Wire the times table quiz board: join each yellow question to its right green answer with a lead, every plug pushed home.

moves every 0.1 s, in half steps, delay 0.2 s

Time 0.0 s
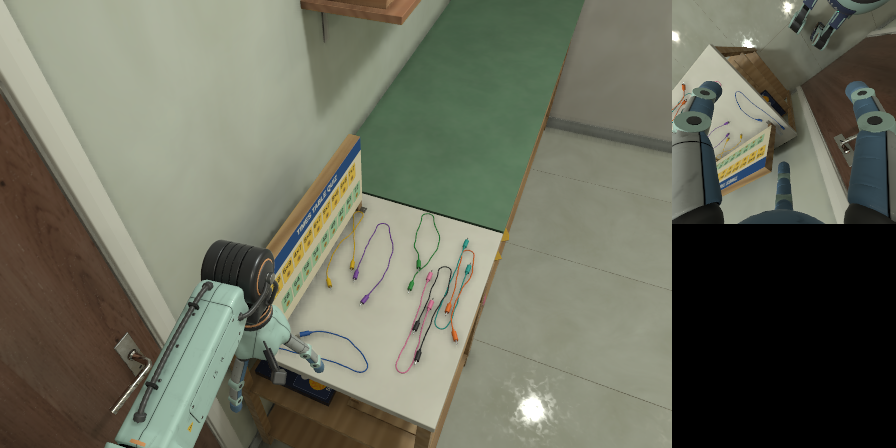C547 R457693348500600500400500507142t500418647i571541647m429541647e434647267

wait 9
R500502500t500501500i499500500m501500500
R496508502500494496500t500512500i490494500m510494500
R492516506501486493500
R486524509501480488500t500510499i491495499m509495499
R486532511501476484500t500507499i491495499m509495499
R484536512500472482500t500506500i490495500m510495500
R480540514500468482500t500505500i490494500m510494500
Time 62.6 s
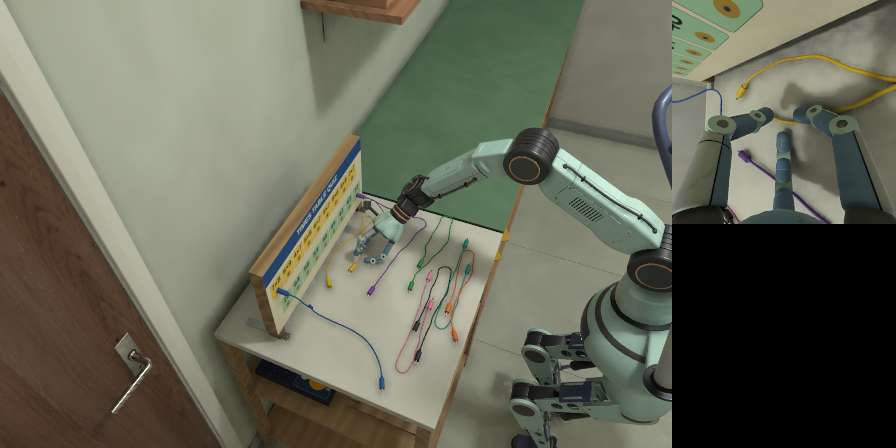C547 R499794487432564465557577530027t500478647i519510646m482510646e597696475

R527502482
R522502485499496498500m498504501
R515504490
R510504493i500503501
R506504495m497504501
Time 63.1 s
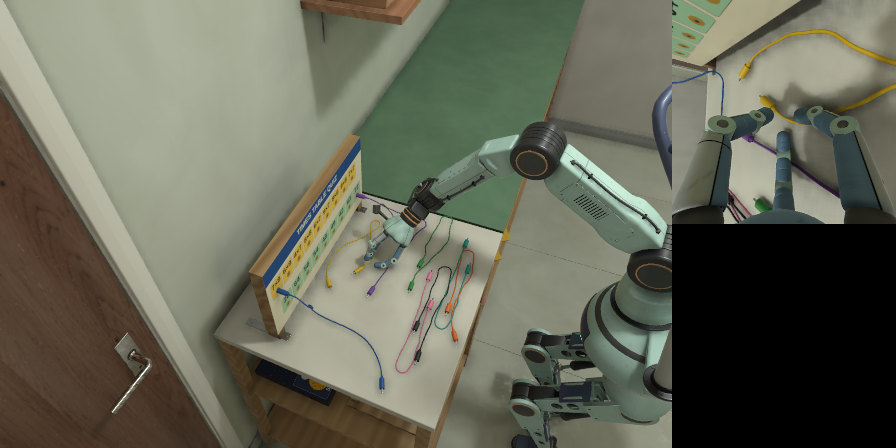C547 R506794483433564463556577532027t500478647i519511646m482510647e599691474

hold
hold
Rm497504501
hold
hold
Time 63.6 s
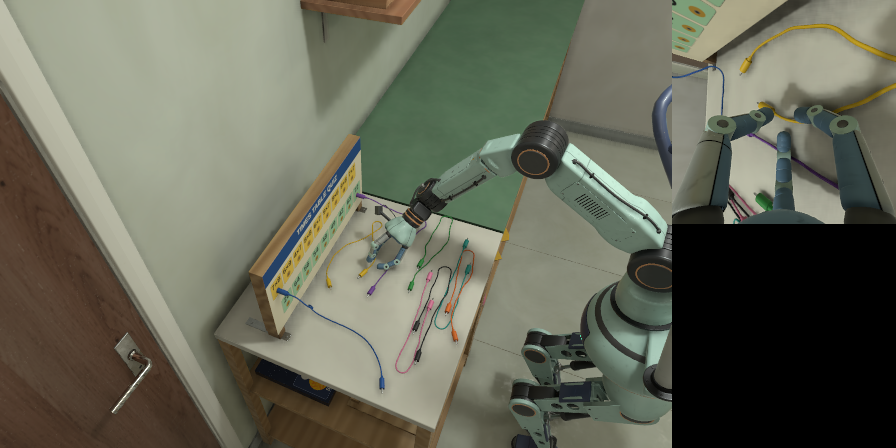C547 R507794482433564463556577532028t500478647i519510647m482510647e599690474

Rm497504501
hold
R497502495500498500500m497505501
R491500491500494500500
R484500485500484500500i499504500
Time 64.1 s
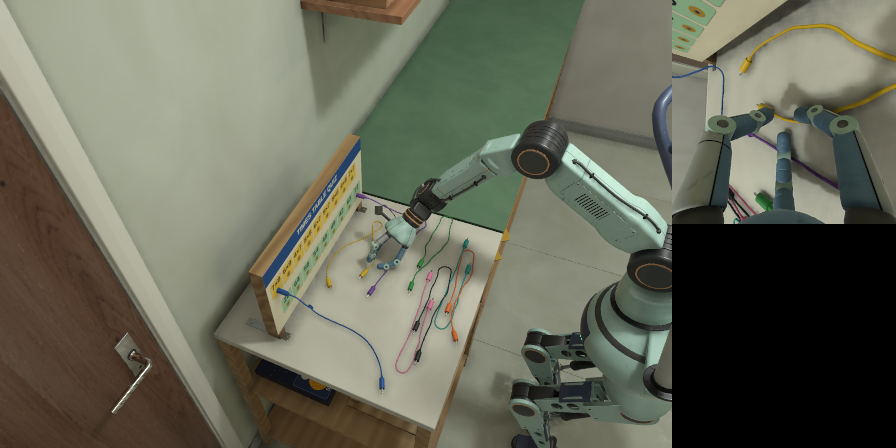C547 R507794482433564463556577532028t500478647i519511647m481511646e599690474

R479502484500474500500m497503501
R477502480498468501500i500501500
R474504479497466499500m498502501
R477504480499466498500m498501501
R481504485500470500500i501500501m499501501
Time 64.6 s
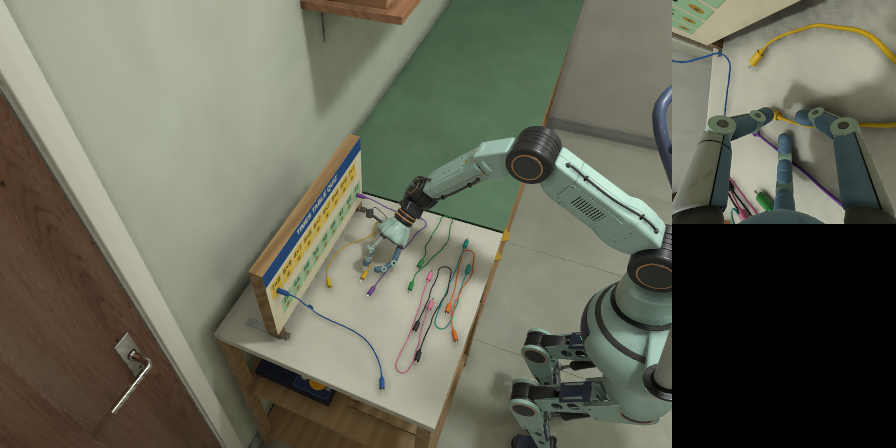C547 R504793478440564452549577541030t500478647i518513646m480513647e596696475

R486502489500478500500m499501501
R489504492500486500500i502500501m500501501
R493508495500492500500
R496512497i502500500m501501500
hold
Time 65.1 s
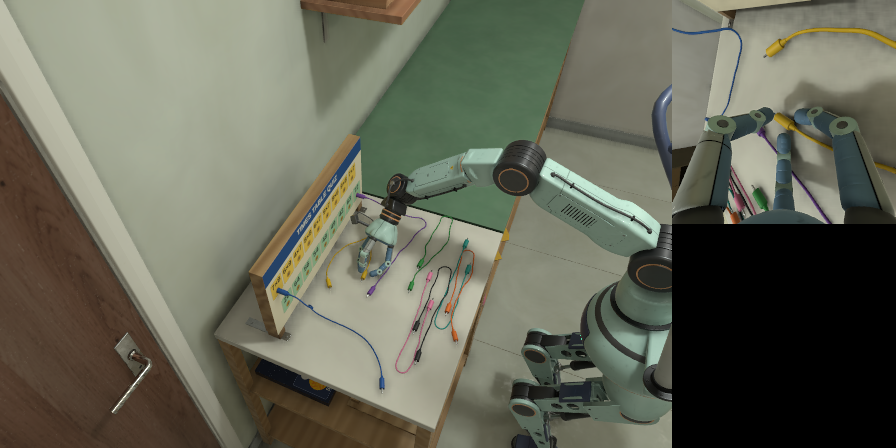C547 R500794474454565439539576551029t500478647i518512647m479512647e592706476

Rm501503501
Ri502503501m501504501
Rm501505501
Ri502504502
R499502498500496500500m501506501
R498496496500492500500i502505502
R496496497500486500500
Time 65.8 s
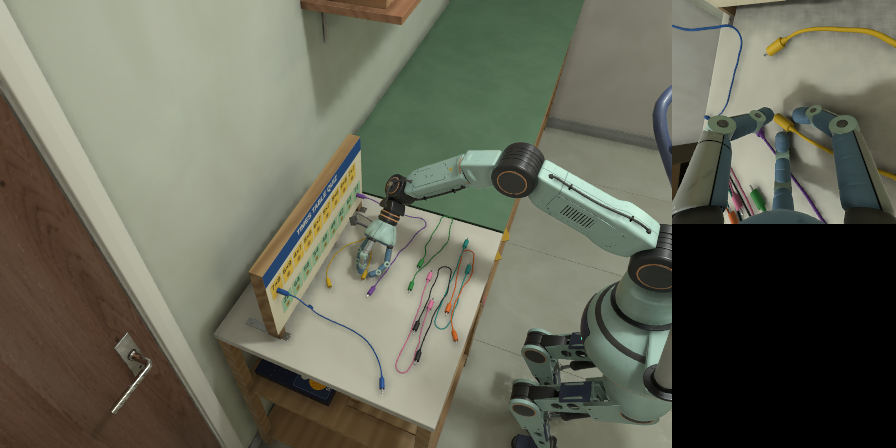C547 R500794474455564438538576552027t500478647i518509646m480509646e591707476

R496498497500478500500m500504501
R496500495500474500500
R496502495498476501500m499501500
R498504496498482501500i501500500
R499506498500488500500
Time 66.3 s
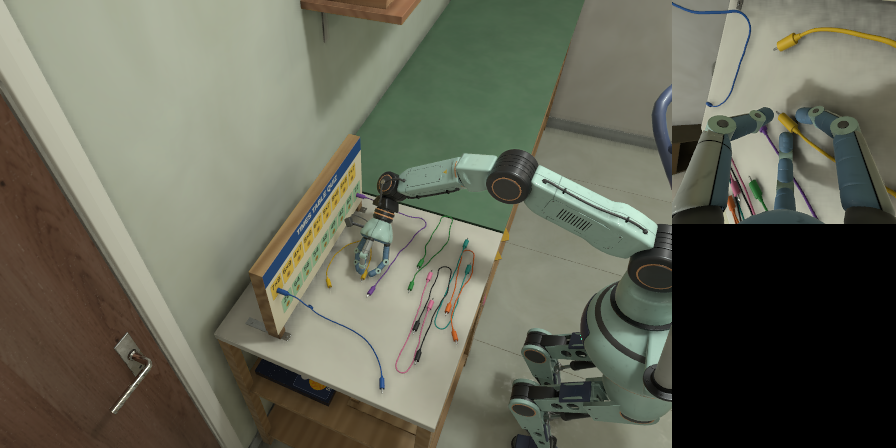C547 R499793473465565432530576557030t500478647i520513647m482513647e589714477

R499508498500492500500m498500501
R499512498m498501501
R499512498i500501500m498501501
hold
hold
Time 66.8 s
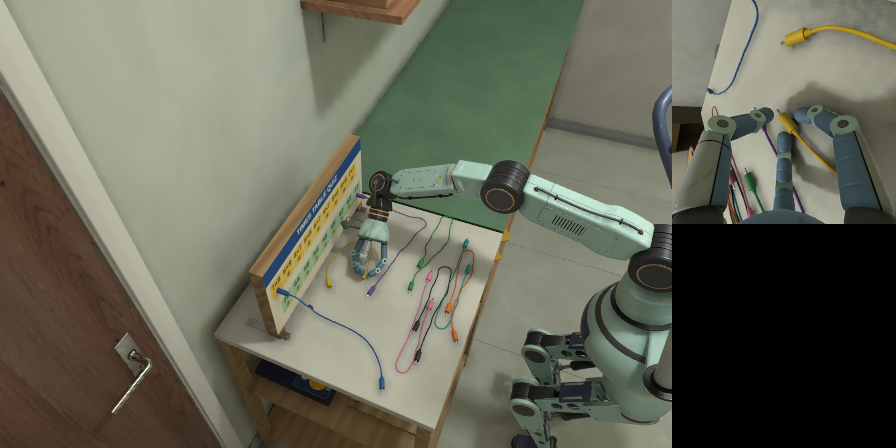C547 R499794472472564429523577560027t500478647i520510646m482510646e587722478

Rt500507500i491497501m510496499
Ri488495498m513494496
Ri490497498
Ri493499498m507497497
Rm508498498
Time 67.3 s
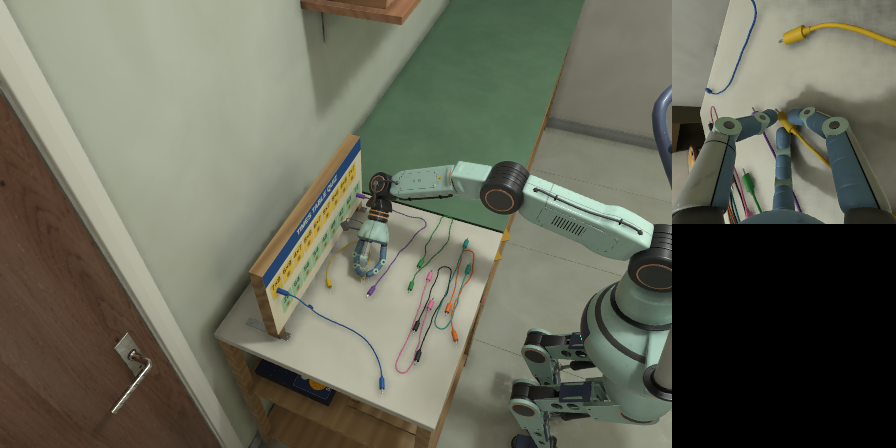C547 R499795472472564429523577560013t500484647i513505646m489505645e587723478

Ri494501498m508498497
Rm509498497
hold
hold
Ri483494491m516493490
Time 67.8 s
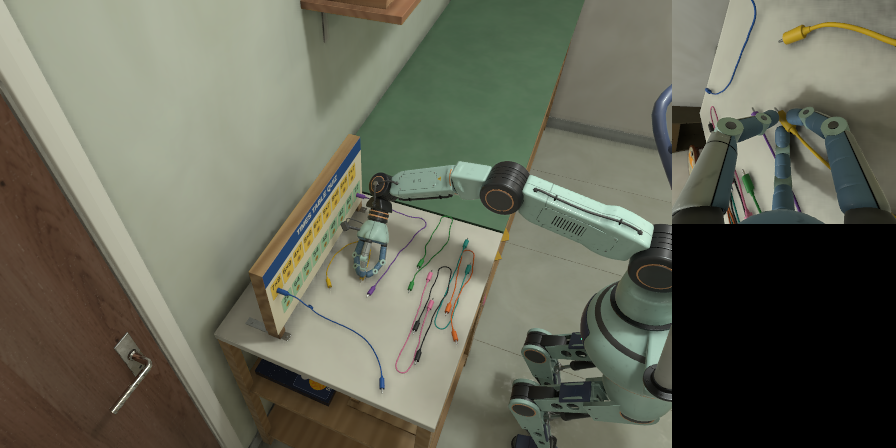C547 R499795472472564429523577560011t500485647i514504646m489504646e587723478

hold
Rm516495491
Ri484497492m515499493
hold
Rt500500499
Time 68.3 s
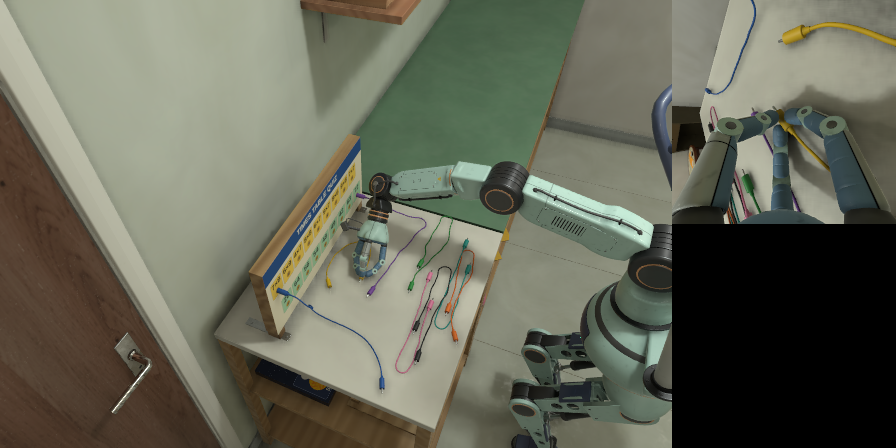C547 R499795472472564429523577560010t500484647i513502646m490500644e587723478

hold
hold
hold
R502480499500502500500
R504460503502504499500
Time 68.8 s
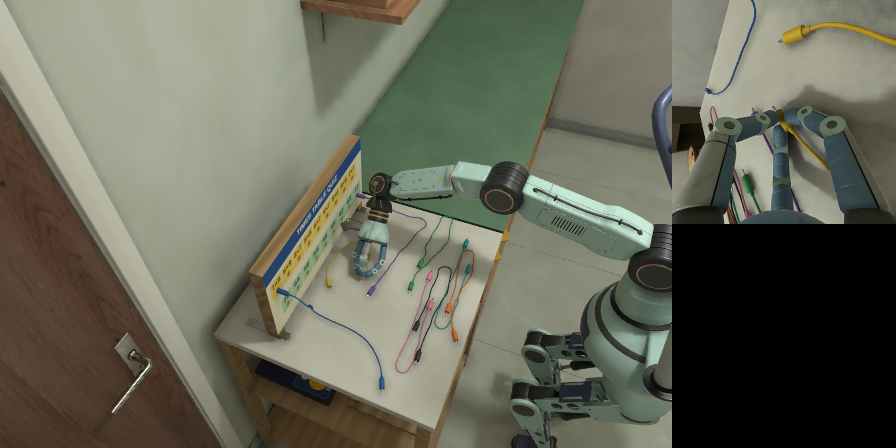C547 R499795472472564429523577560010t500484646i513502646m490501644e587723478

R513452509502514495500
R526456516502524490500
R535462521503530488500
R540468523505534487500
R541472525507536488500
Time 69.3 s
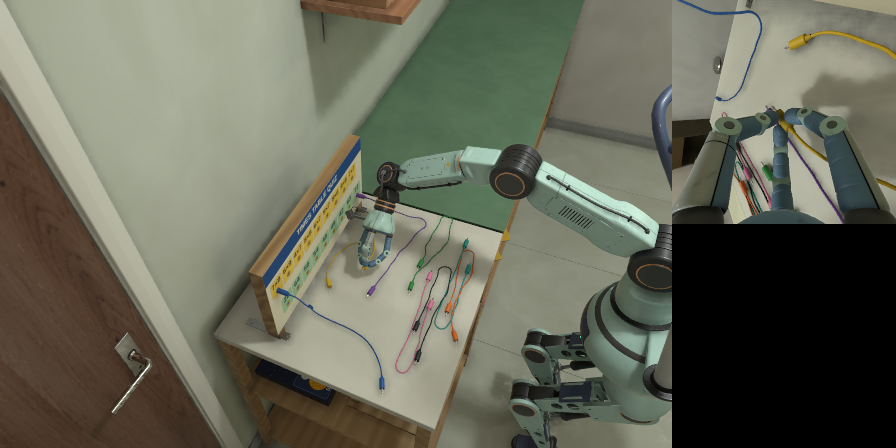C547 R503785474466567434535575557010t500484646i513502646m490501644e591709477

R541472525510536488500
R541472525512534492500
R541472525513534494500
R542472526513536494500
R542472526513536494500
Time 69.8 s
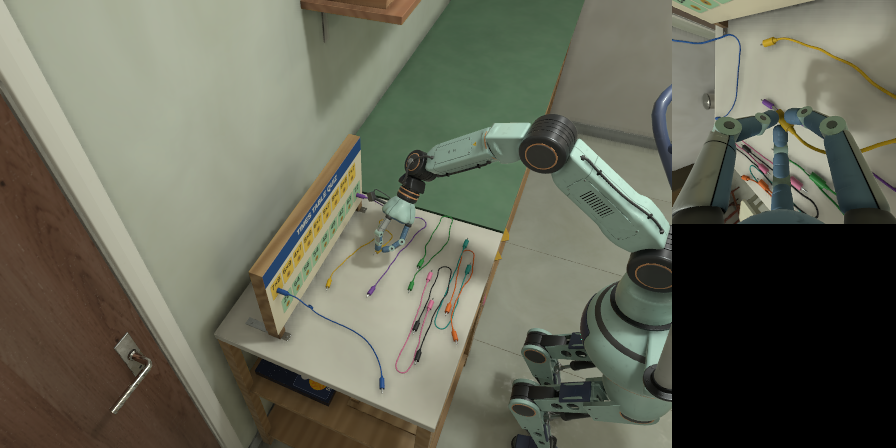C547 R513778482453574453559566546010t500484646i513502646m490501644e603686473

R543470524513534496500
R543470524514534498500
R544470526515534499500
R542472526516534501500
R543472528516536501500
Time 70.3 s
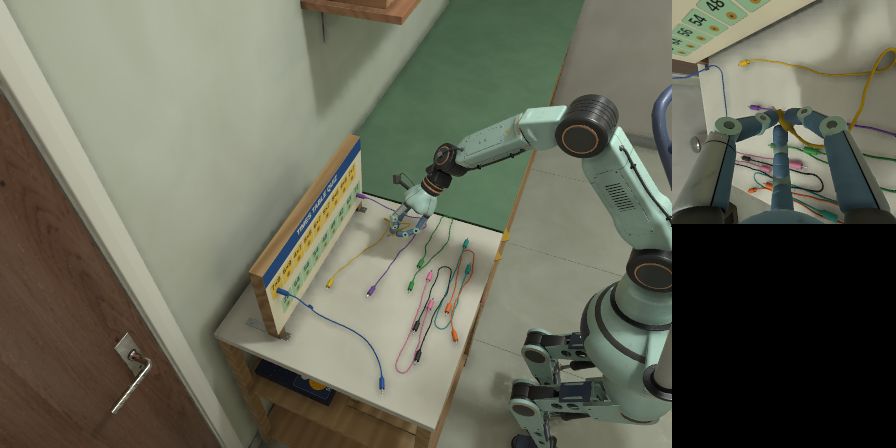C547 R525770490443580480574560531010t500484646i513502646m490501644e616669465

R540472527519534502500
R526478525519534502500
R506490526518534505500
R474506528519532507500
R448520530520532508500
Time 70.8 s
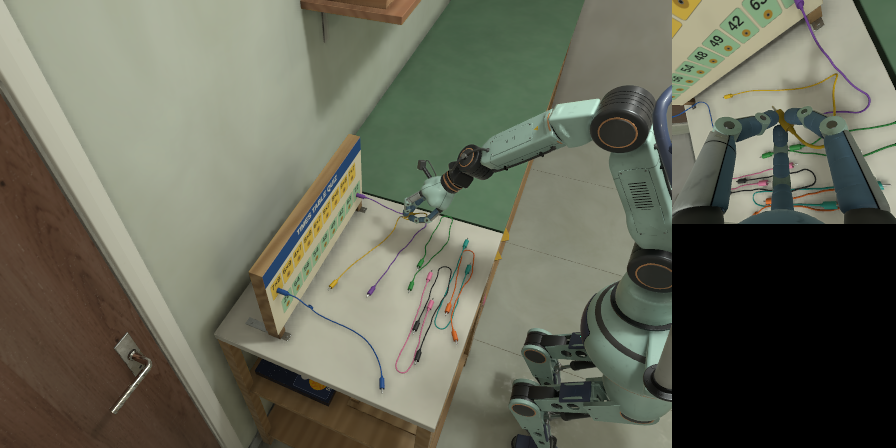C547 R534763498440579512580558515010t500484646i513502646m490501644e628659456

R432528529520532510500
R426530527521530512500
R424530526522528514500
R422530527520528515500
R425530528514520511500
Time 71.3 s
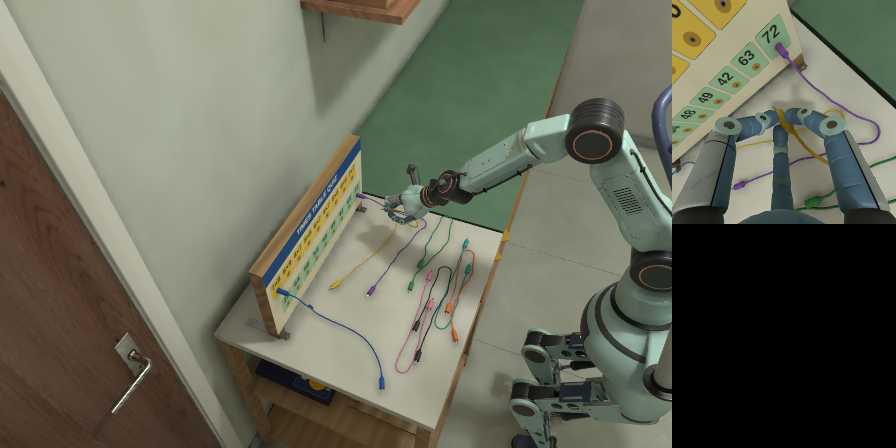C547 R519769507441569543577564503010t500484646i513502646m490501644e616665456

R431528527510512506500
R449522523
R465514515
R482506509
hold
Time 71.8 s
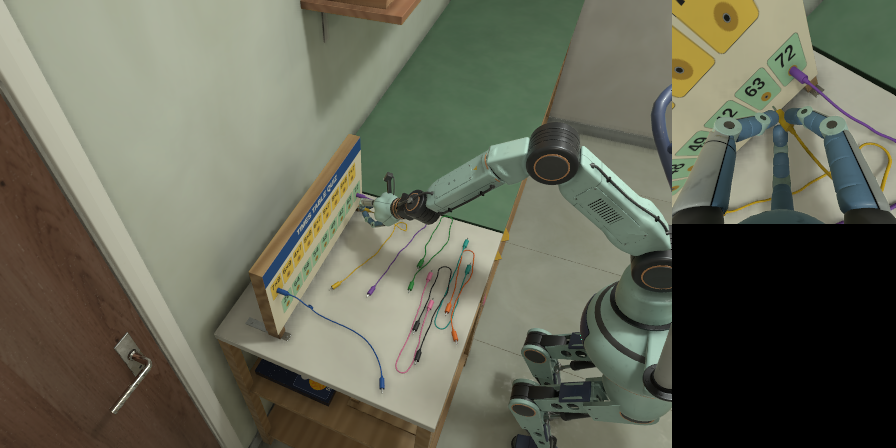C547 R502775514444560557573568499010t500484646i513502646m490501644e600680458

hold
R500502500501500502500
hold
hold
hold
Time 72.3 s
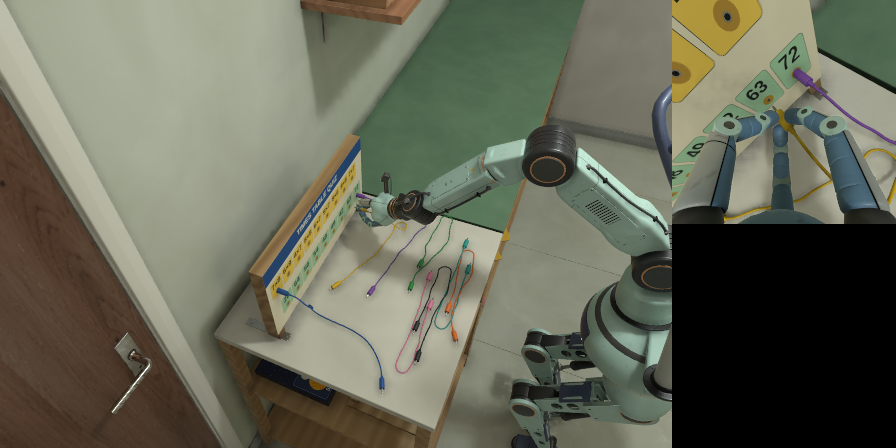C547 R501776515443559557572569500010t500484646i513502646m490501644e599682459

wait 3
R495500503
R490502507499498498500
R488504508
R489502505
R491500504
R491500504
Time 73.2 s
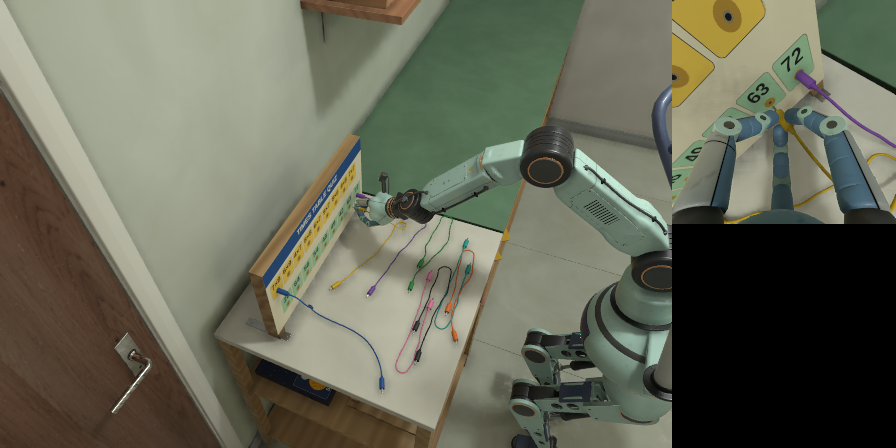C547 R499776516443560556573569500010t500484646i513502646m490501644e598684459

R489500505
R489500505
R489498505
R489498505
R491500504
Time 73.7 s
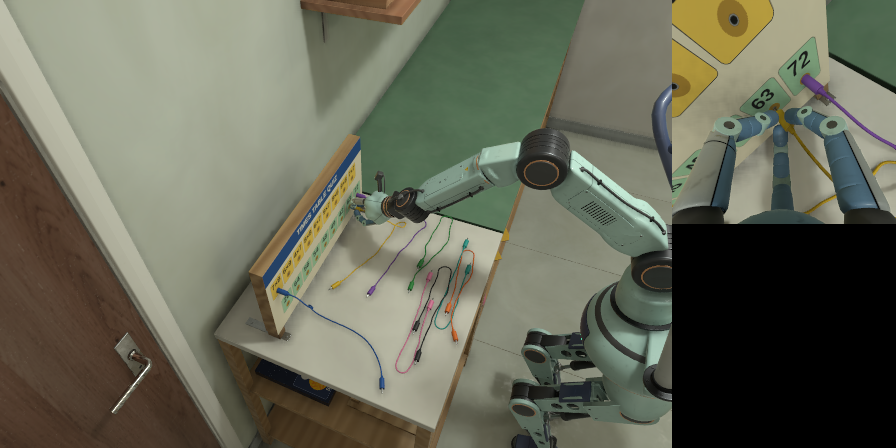C547 R496776517443560556573569500010t500484646i513502646m490501644e596686460

hold
hold
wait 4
Rt500496500i507504499m493504499
hold
Ri508504499m492504499
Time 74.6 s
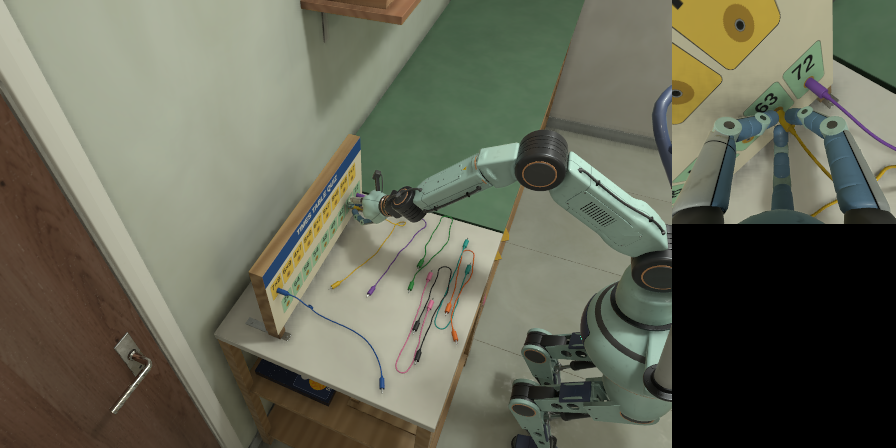C547 R495776518443560556573569500010t500484646i513502646m490501644e596686460

Rt500499501i506503500m491505500
Ri502501501m495503501
R500500500t500498502i499500501m498501501
Ri498499501m501500501
Rt500497502
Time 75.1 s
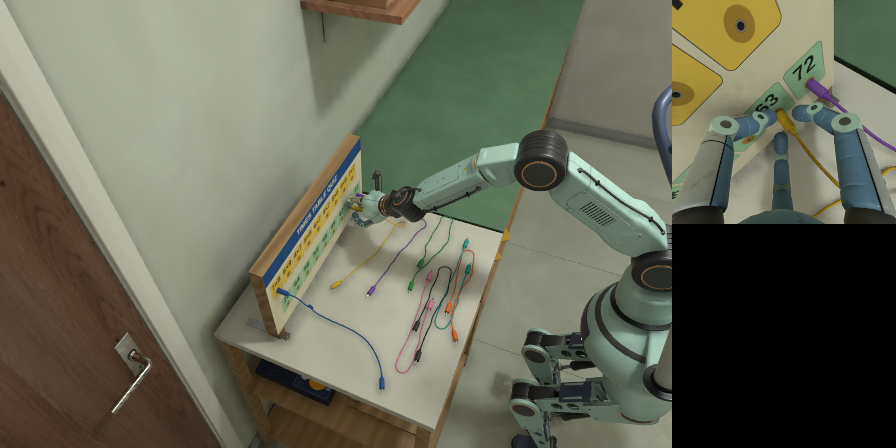C547 R495776518443560556573569500026t500482646i522507645m480507643e596687460

Rt500496501
hold
Rt500495501
Rt500494501
R500500500
R508502494t500494501
R515502490t500496501
R514502491t500500501
Rt500503500i498502501m501501501
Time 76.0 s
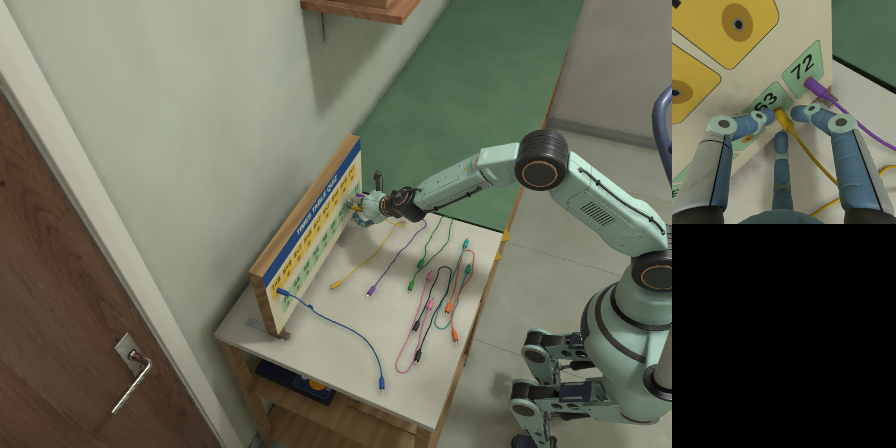C547 R496776517443560556573569500026t500478647i520506646m481507644e596686460

Rt500504500m502502502
Rt500503499i498502501
Ri491498500m509498501
Ri487495496m512494497
Ri486493495m513493496
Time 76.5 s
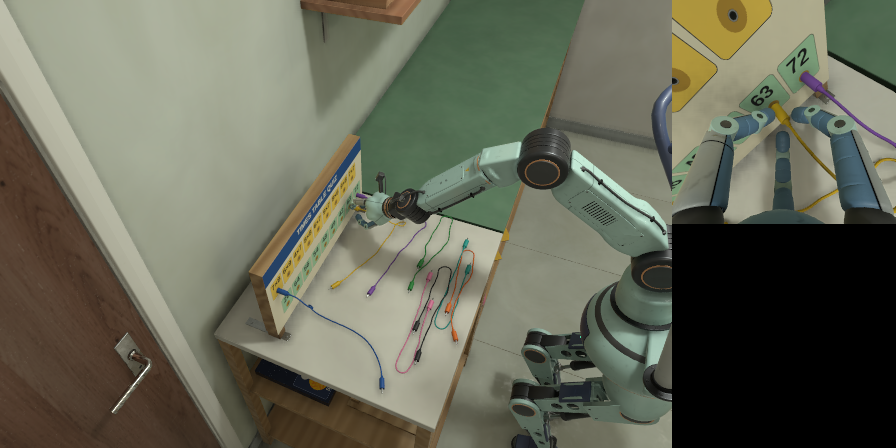C547 R497777516443560556573569500024t500480647i518508647m482509646e597685459

Ri485492492m513493494
Ri485491490m514493492
Ri485492490m515493491
hold
Ri484494490
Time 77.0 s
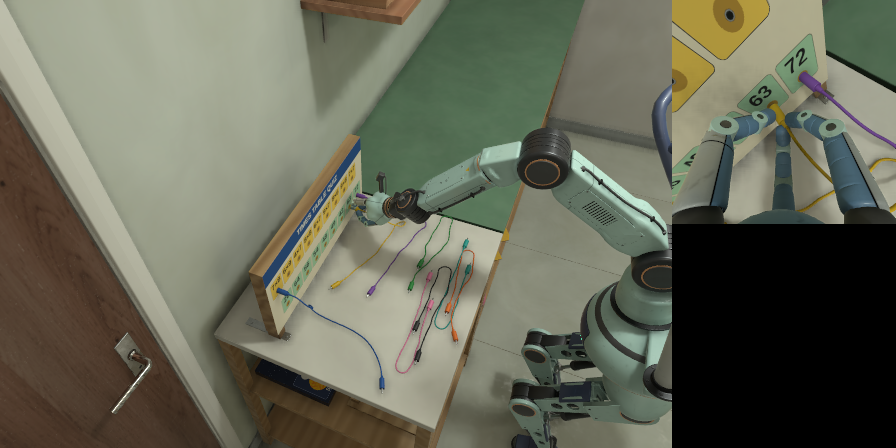C547 R498777516443560556573569500009t500481647i509504645m492503644e597685460

Rm513495492
hold
hold
R490496503
R484496508
R478496510
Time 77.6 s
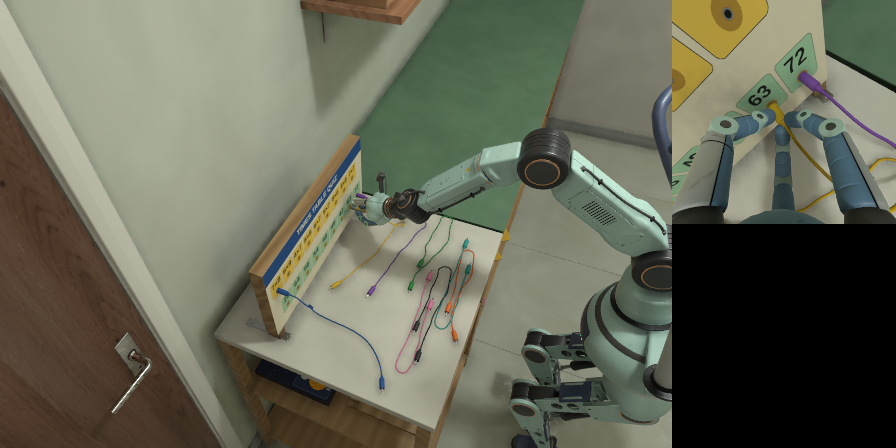C547 R498777516444560556573568500009t500481647i509503645m493502644e597685460

R473496513m513493492
R470496512
R470496512m510493494
R470498512i487489492
Ri487488492
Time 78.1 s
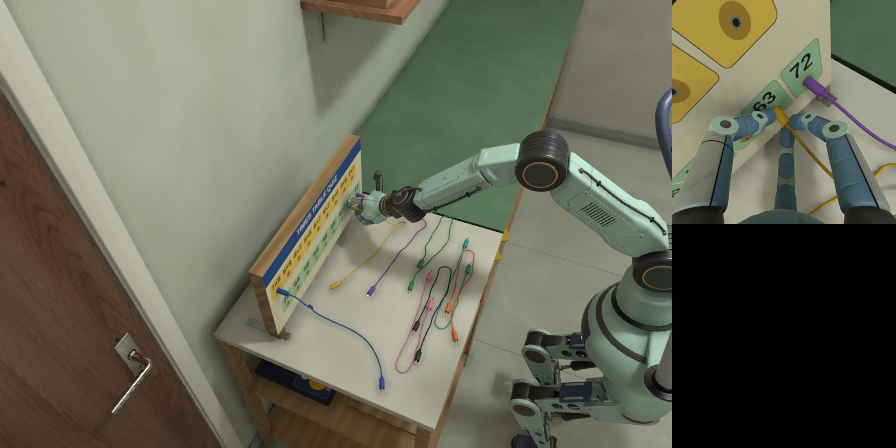C547 R495776518444561556573568499014t500481647i509511645m493509644e596687460

hold
hold
R491502504t500496500i510501501m486500502
R505502497i512500502m484500503
R505504497i513501502m484502503
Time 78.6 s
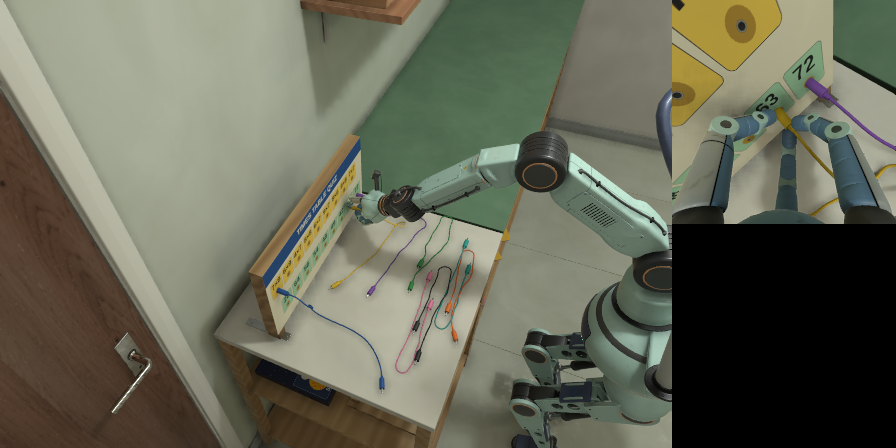C547 R495776518444561557573568499017t500481646i509513645m493512644e595687460

R505500497i509498501m493500501
R505498497i501498500m501499500
R507498497
R514490489t500501500i497499500
R526478476i498500500
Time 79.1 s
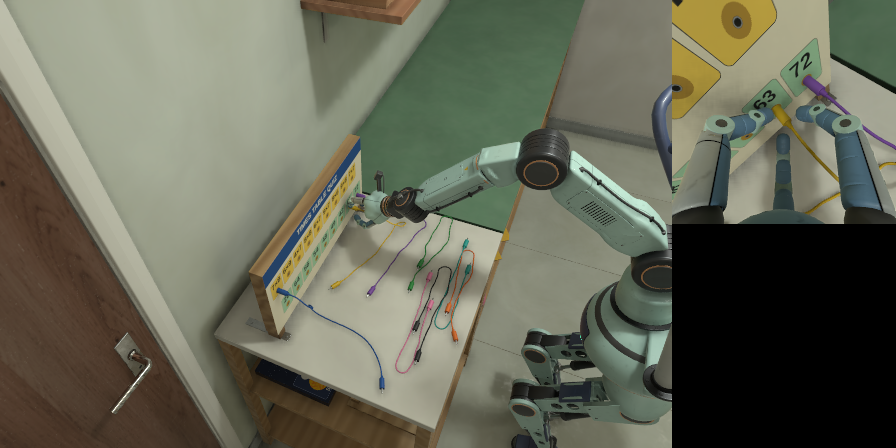C547 R496776517443560556573569500031t500477646i521511647m479511647e596685460

R541468460498496501500m501500500
R548466452496492497500
R535480454490482494500
R515498462487472491500
R502508468485468492500
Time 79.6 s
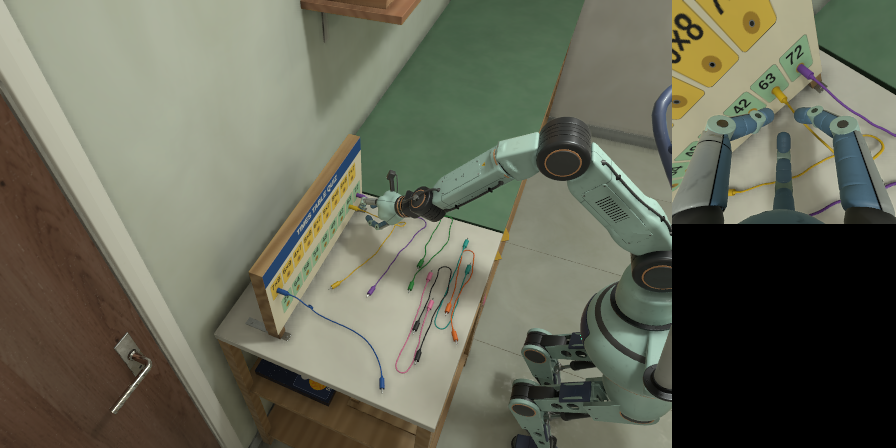C547 R505769508441561553573568502028t500478646i519511647m481511647e604676456

R497512470485468492500
R498508472488472493500
R502508477490478494500
R504506480490478494500
R504502476489474496500
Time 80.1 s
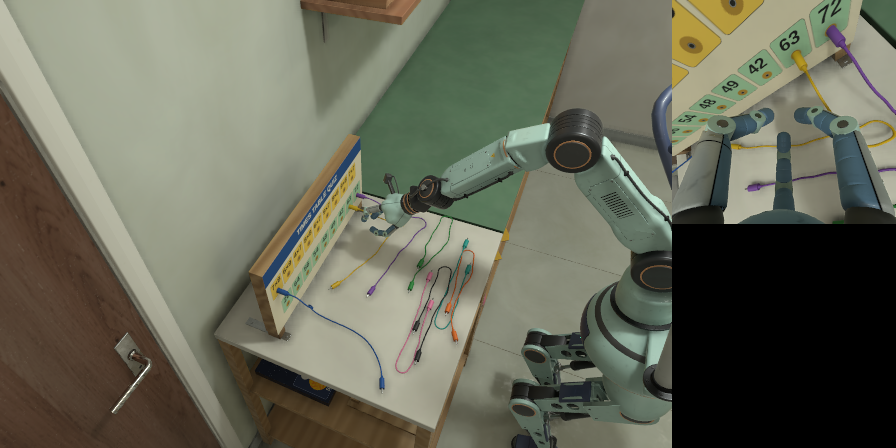C547 R506771499435571528576563515028t500478646i519511647m481511647e608672457

R505500469488470497500
R505502469486466498500
R502506468486466498500
R501508470488466497500
R500508469488466497500
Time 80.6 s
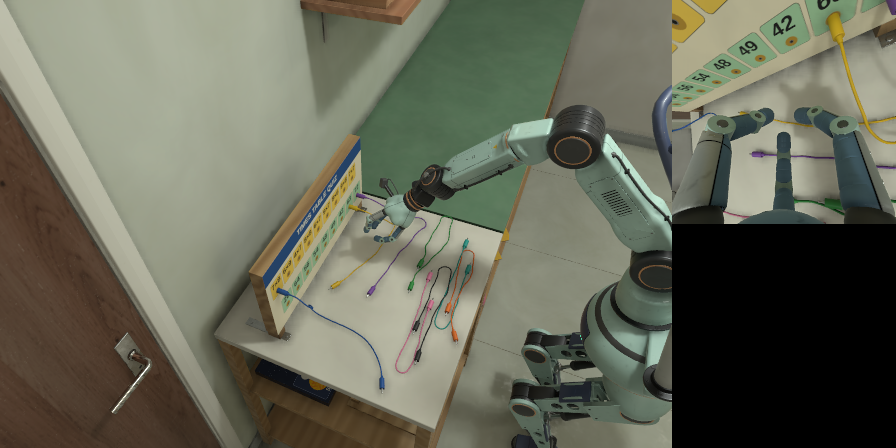C547 R507773490434575502572563528028t500478646i519511647m481511647e610671460

R500508469486466498500
R501510470487464500500
R501508470487466500500
R501508470487466502500
R499508471486466502500
